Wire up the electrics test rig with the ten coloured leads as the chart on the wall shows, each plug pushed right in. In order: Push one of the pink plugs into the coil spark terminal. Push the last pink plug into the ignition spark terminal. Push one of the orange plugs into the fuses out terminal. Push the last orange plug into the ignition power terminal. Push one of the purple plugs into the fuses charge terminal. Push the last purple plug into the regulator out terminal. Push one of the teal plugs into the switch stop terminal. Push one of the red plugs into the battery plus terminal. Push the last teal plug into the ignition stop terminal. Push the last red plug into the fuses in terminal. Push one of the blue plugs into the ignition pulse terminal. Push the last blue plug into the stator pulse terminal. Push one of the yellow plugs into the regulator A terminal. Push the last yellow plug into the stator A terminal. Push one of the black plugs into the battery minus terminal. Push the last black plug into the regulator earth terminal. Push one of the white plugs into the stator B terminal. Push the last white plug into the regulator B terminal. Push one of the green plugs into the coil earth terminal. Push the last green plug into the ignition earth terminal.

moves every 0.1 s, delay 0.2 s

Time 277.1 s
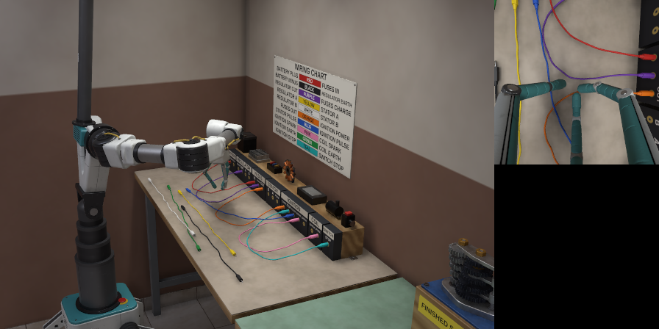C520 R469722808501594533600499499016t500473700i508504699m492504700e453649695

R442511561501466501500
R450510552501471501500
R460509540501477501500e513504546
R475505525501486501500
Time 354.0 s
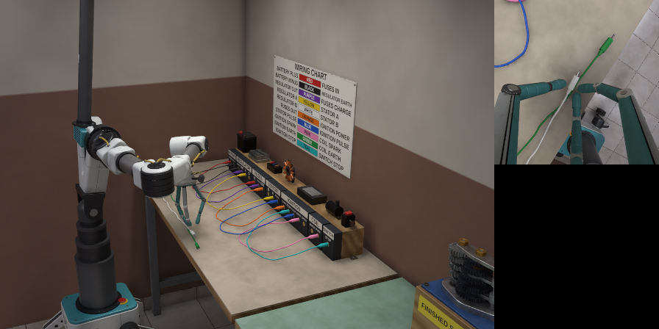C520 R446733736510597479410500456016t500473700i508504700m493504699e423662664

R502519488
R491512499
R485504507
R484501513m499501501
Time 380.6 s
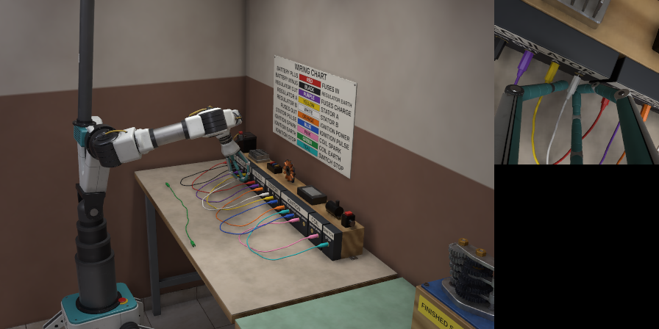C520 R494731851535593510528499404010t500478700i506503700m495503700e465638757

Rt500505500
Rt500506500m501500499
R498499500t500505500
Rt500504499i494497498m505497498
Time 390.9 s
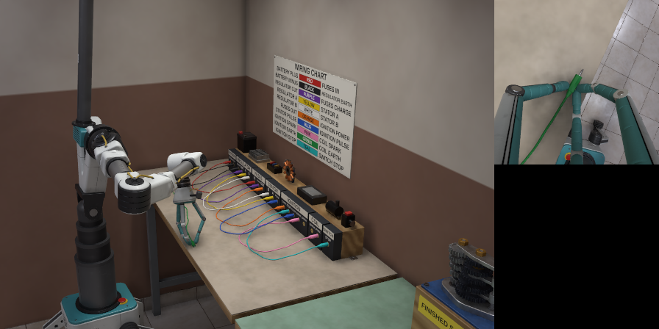C520 R446741718513593467406501466006t500480699i506502700m498501699e410668657

R503471500500495500500t500520494i470484484m526485486
R510463499500486500500t500515496i475487488m521487490
R519465498499476500500i475487487
R527472496499469500500e481510493
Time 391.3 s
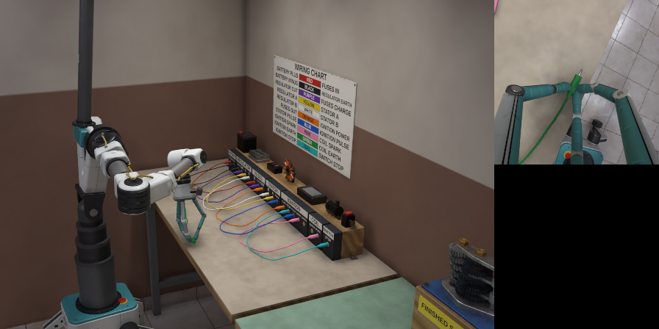C520 R447736717513593467407500464004t500482698i505501700m498502698e410668657

R532480495499464500500e476512491
R535484494500462499500m521488489e472516493
R538486494500461499500
R540486494500460499500
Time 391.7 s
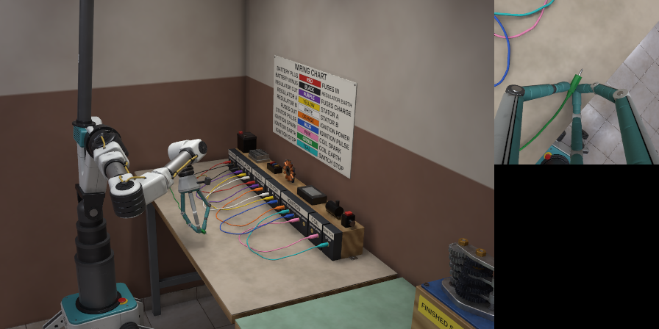C520 R456728716523593473424500435005t500481698i505501700m498501699e405670656

R547488494500460499500
R556489494500461499500e492505498
R566491494500463499500e506499502
R573494495500467499500e520492506
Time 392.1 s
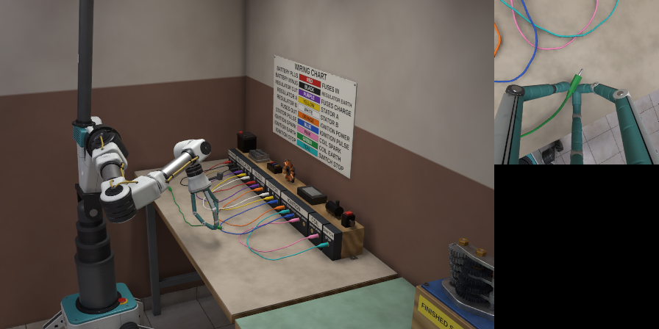C520 R471724715532594486459500409005t500481698i505501700m498501699e398673654

R578496495500472499500t500517494i474486486m523487487e530485509
R580499496500476499500t500519493i470485484m526485485e536483512
R581498496500478499500t500522492i467483481m528483483
R581499496500478498500t500523492i466482481m529482483
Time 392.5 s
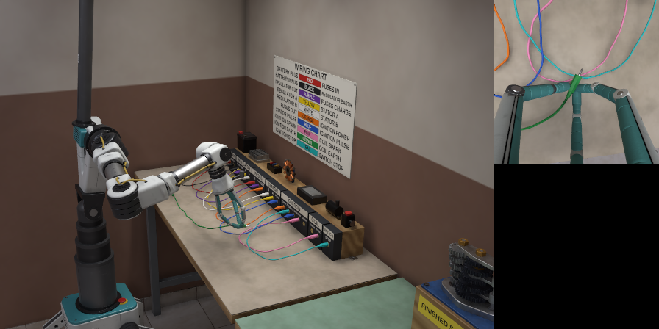C520 R495723714535594498493501400005t500481698i505501700m498501698e404671655

R581499496500478498500
R581500497500479498500
R577502498500481498500
R570508501499484498500
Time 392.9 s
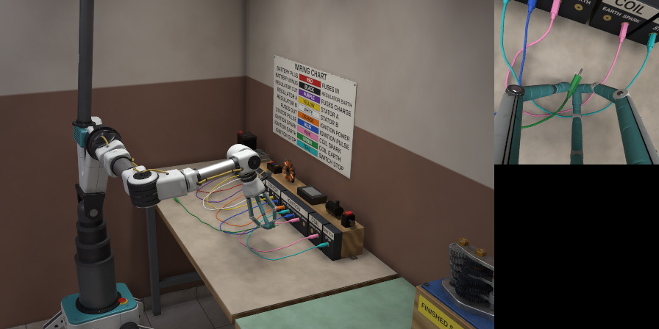C520 R521723713534594507518501402004t500482698i505501700m499501698e418664661

R556514504499488498500
R541519507
R525517507500497499500
R512510505t500519493i470484483m526485485e513497512
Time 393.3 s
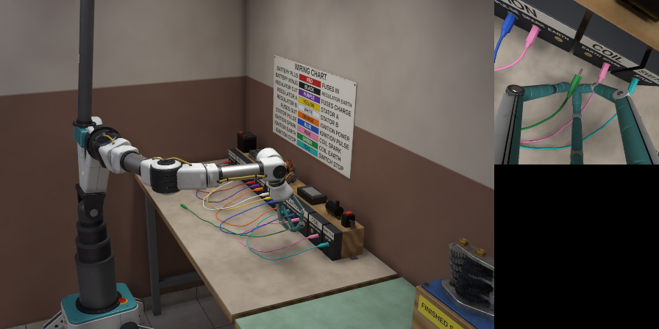C520 R543726714533594513535501406004t500482698i505501700m499501698e434657672

Rt500515495i475487487m520488489
hold
hold
R498499501
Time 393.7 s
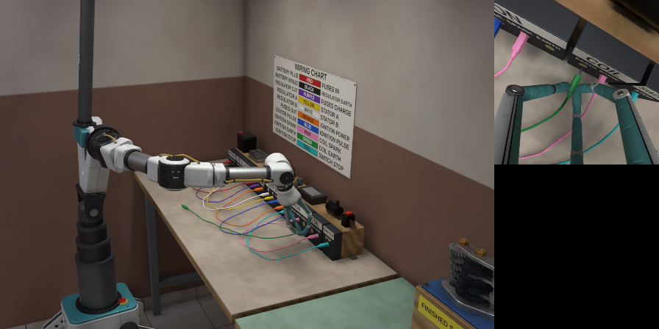C520 R548730715533593513536501407004t500482698i505501700m498502698e439656677

R499499501t500517495i473486486m523486488
R503499504t500519494i471485484m525485486
R507499507499499500500
R511499509
R512499509500499499500
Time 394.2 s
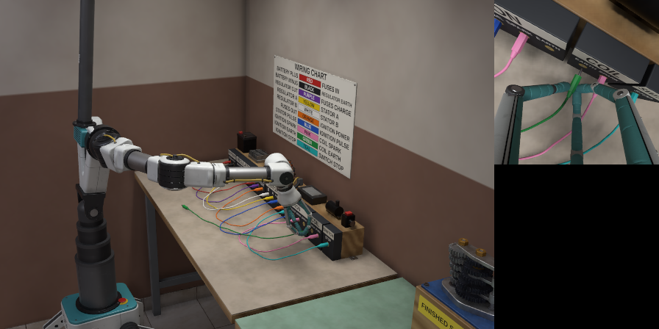C520 R549730715533593513536501407004t500482698i505501700m498502698e439656677

R506500504501500495500
R499502500503500492500t500522492i467482481m529483483
R497501499503500492500t500525491i465481479m533481480
Rt500528489i461479476m536479477
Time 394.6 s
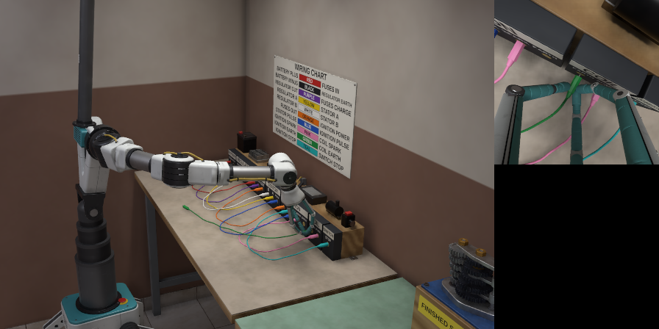C520 R552731717534593513537500407004t500482698i504502700m497501699e442656680

hold
hold
hold
Rt500492500i503503500m494503501
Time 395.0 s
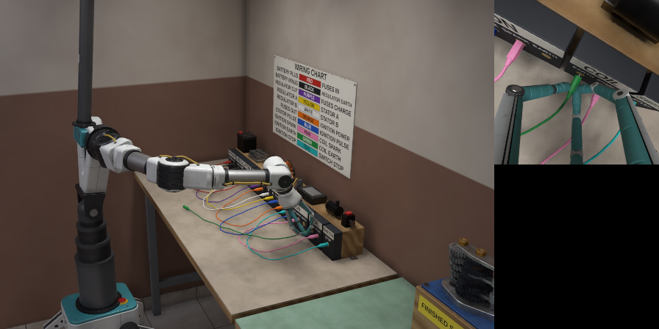C520 R552731717540590516537500407004t500482697i504501700m498501698e438657676

Rt500489500
Rt500488500m495503501
Rt500494501
Rt500501501
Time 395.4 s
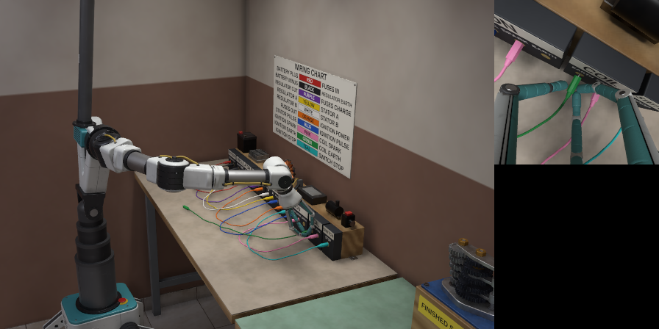C520 R552731717540590516537500407014t500474697i507504699m494504699e438657676

Rt500504501
Rt500503501
Rt500501501
hold
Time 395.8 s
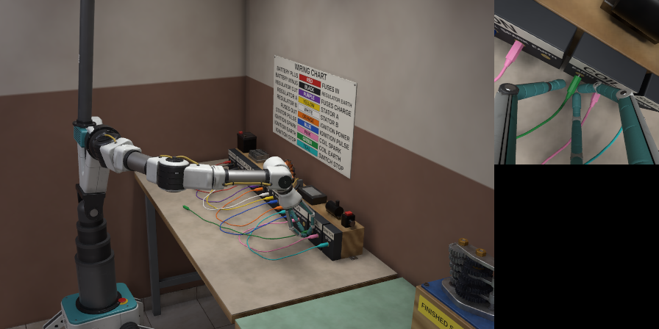C520 R552731717540590516537500407016t500473698i507504700m493504699e438657676

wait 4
R497497500
hold
hold
R498498501
hold
hold
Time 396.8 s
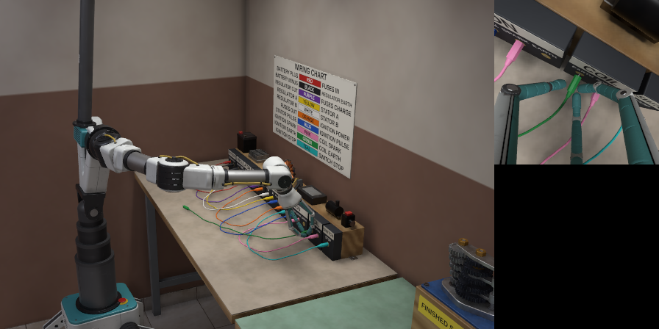C520 R552731717540590516537500407016t500474699i507504700m493504699e438657676

R495498502497508505500t500504500i495497500m504498500
R492498503495516511500
R490497504493521515500t500504500m504498500
R490497503493522516500t500504500i499499499m503498500
R492497502495516512500t500504500m503498500
Rt500504500
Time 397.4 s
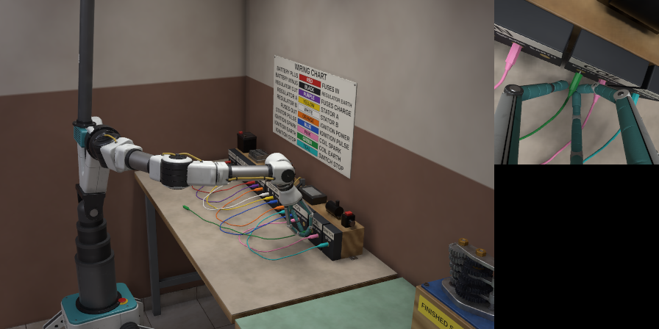C520 R550731717533594508525499403010t500478699i506503701m495503700e442655680

Rt500504500i498499499
Rt500504500m506497499
Rt500504500m505497499
Rt500500501m503499499
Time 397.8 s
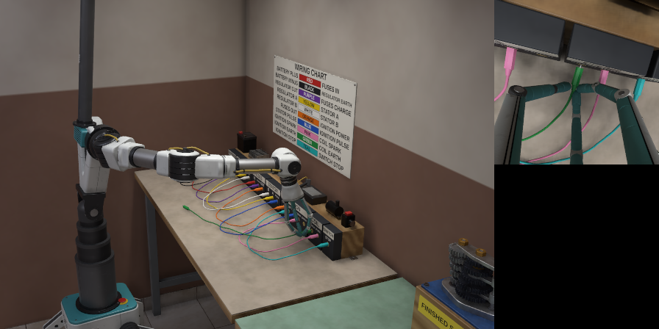C520 R548731717524597500511497401006t500483699i507503700m496502700e446653685

Rt500505498i491496496m509495495
Rt500508497i487494495m513493494
R499497501
R500496501t500509498i486493495m515492494
R503495502t500510497i484492494m517491493
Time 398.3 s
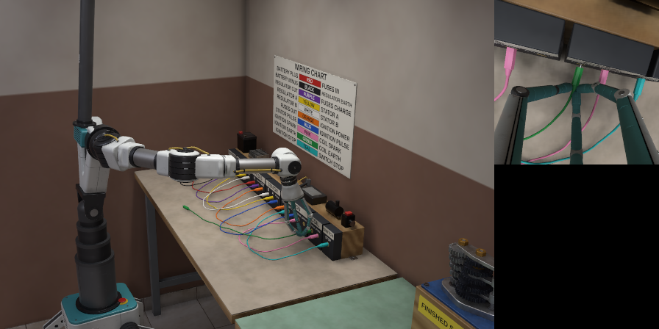C520 R548731717523597499511497401003t500486699i506502699m497501700e446653685

R506496504t500512496i482491492m519490491
R509496507t500514495i481490491m521488490
R511496509t500515495i479489490m524487488
R512496510t500515494i479488489m525486487
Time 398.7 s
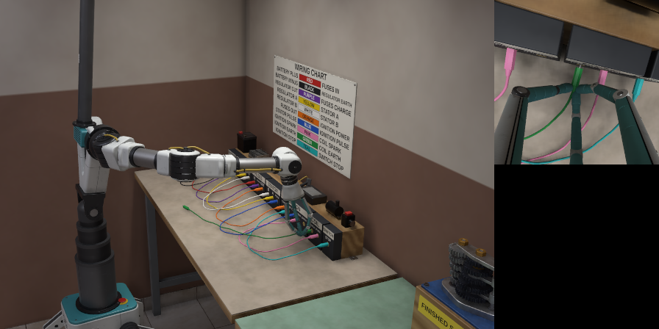C520 R548731717523597499511497401002t500487699i504502700m496501701e447653686

R511497509
R503497504t500514495
R497498499
R495498498
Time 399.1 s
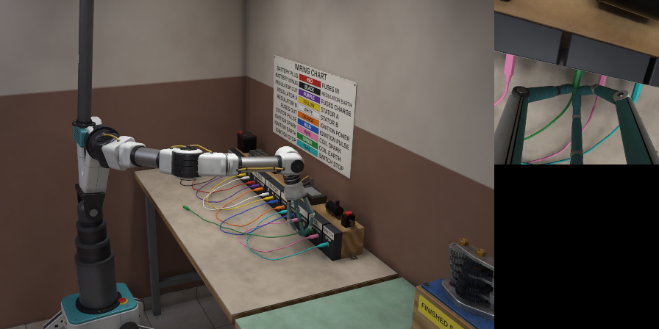C520 R550731718522597499511496401001t500489698i503504699m495503701e449653689

R496498498
R497498500500501499500
hold
hold
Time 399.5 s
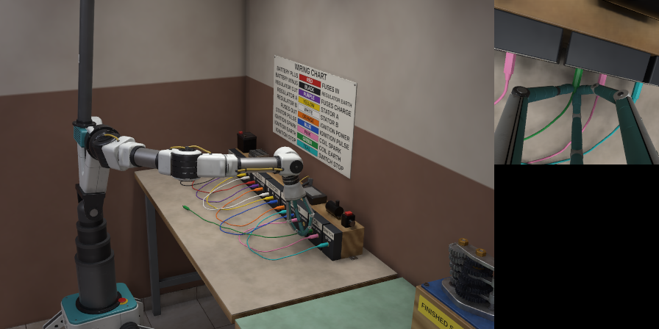C520 R550731717523597499511497401001t500488698i504503699m496502701e448653687

hold
Rt500495499i503502500m496502499
Rt500497498
Rt500497498
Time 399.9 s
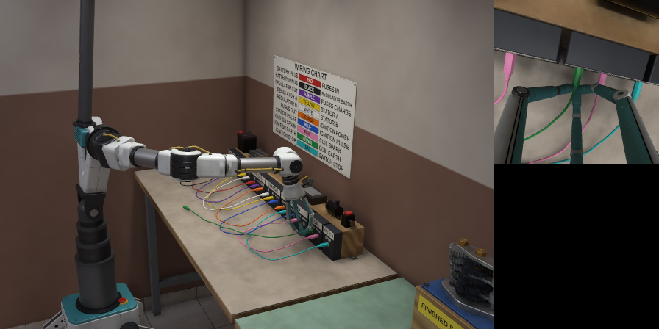C520 R549731717524597499511496401001t500488698i504503699m497502701e448653687

Rt500494500
Rt500491502i502500501
Rt500494502i501500500
hold
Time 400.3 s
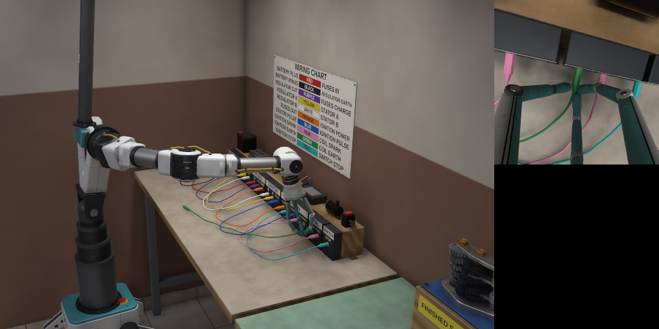C520 R550731717524597499511496401010t500481697i507505699m493504700e448653687

Ri501499500
hold
hold
Rt500497501
hold
Rt500497501
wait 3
Ri500499500
hold
Ri501498499
hold
hold
R492486498500497500500i501499500
R484474495500493499500i501500501
R472465494501482496500
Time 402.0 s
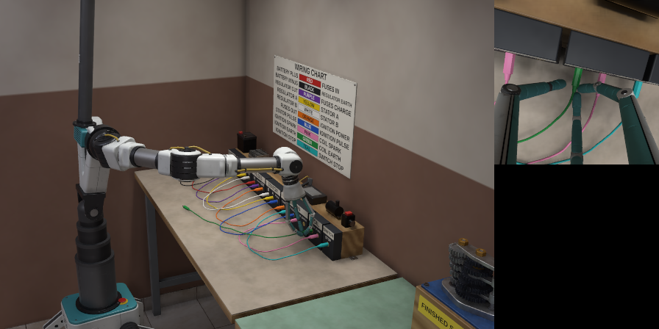C520 R549731717524597499510496401016t500473699i508504699m493504700e448653687

R461466498502470494500i499501501
R450476512502462495500
R441486528502459496500i499500500
R435494542502459498500
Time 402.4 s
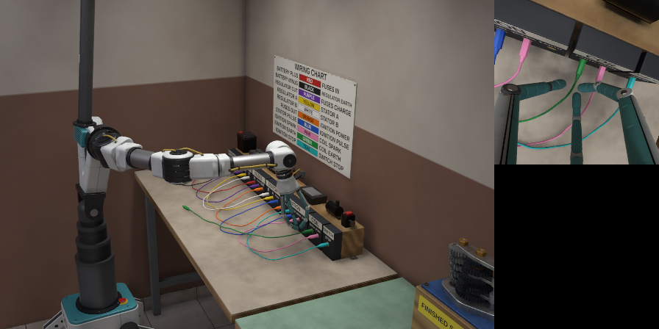C520 R543722716527596504526496403017t500473699i509504700m493504700e440653678

R432498549502460499500
R431500552502460501500
R431502553502460501500
R431502553502460501500
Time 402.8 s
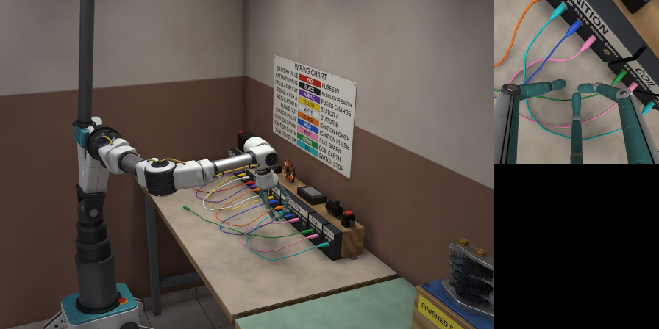C520 R524719728526595518566496425016t500473699i508504700m493504700e429658668

R431502554502460501500
R431502554502461501500
R431502555502461502500
R431503555502461502500
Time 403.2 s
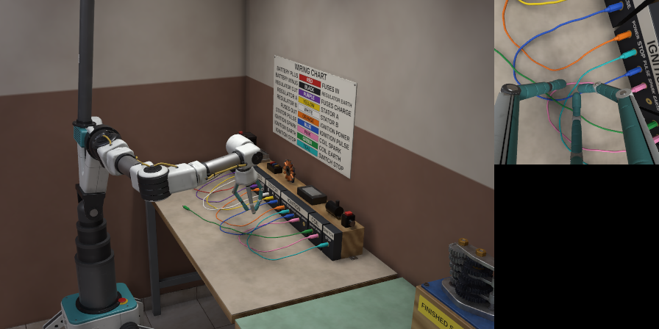C520 R502720745516595528592497460016t500473699i508504700m493504700e425661665

R431504555502460502500e515493510
R431507556502461502500
R431509556501461501500
R431511556501461502500
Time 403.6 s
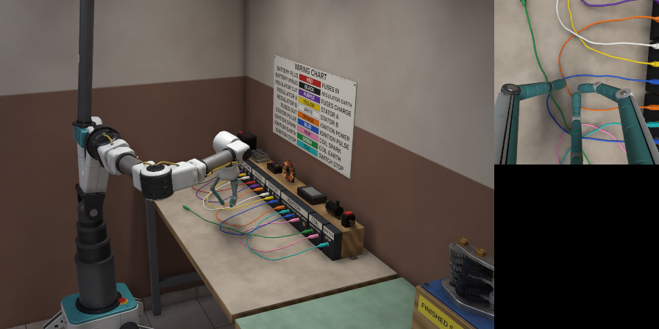C520 R479722763501594533600498502016t500473699i508504700m493504700e427660667

R433512554501463502500
R442510546501468502500
R454508536501475501500e526483527
R471505522501484501500e515483517
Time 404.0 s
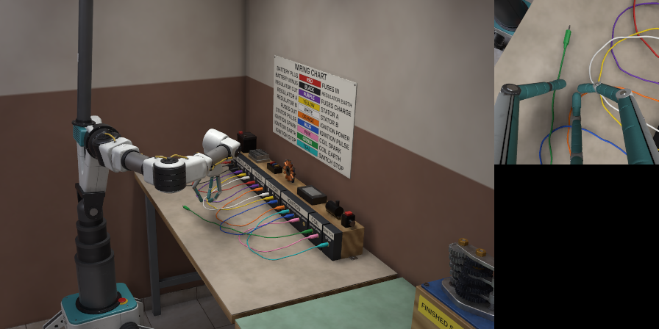C520 R456725781485594531590500544016t500473699i508504700m493504700e437657675

hold
hold
hold
hold
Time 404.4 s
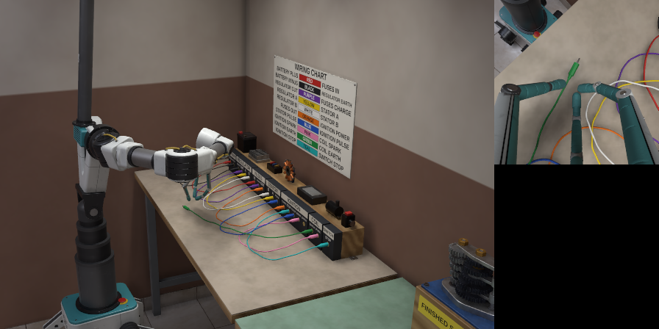C520 R444728790478594527577500563016t500473699i508504700m493504700e445652683

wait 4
R499500501
hold
hold
hold
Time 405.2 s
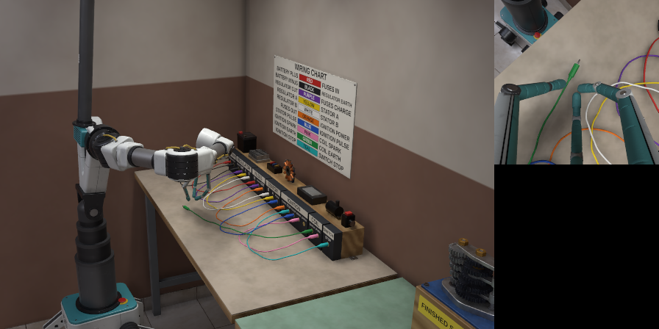C520 R444728790477593528577500564016t500473699i508504700m493504700e445652683

hold
R493508505
R487517510
R482527514500501499500
R482531515
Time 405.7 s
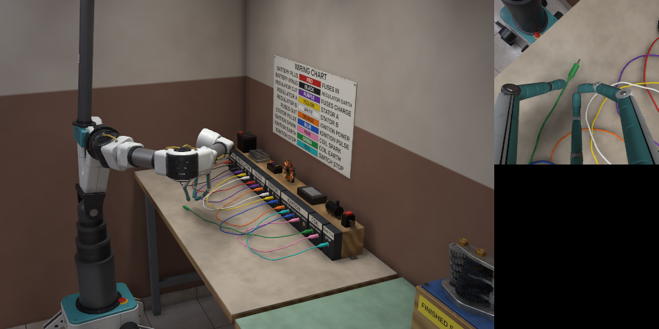C520 R444728791477593527577500564016t500473699i508504700m493504700e445652684

R486530510
R491525506
R496515502
hold
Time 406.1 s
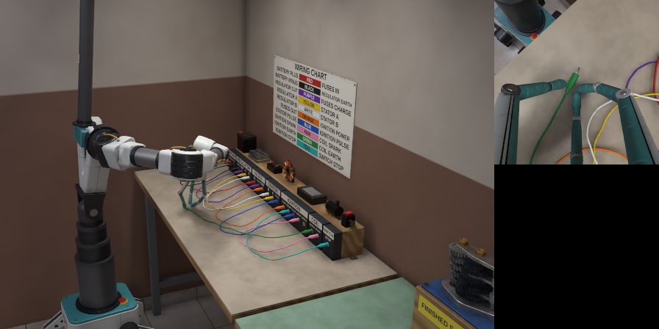C520 R439738795478594527578500563016t500473699i508504700m493504700e449654688

Rm497501501
Rm494502502
Rm492503503
Rm490503503
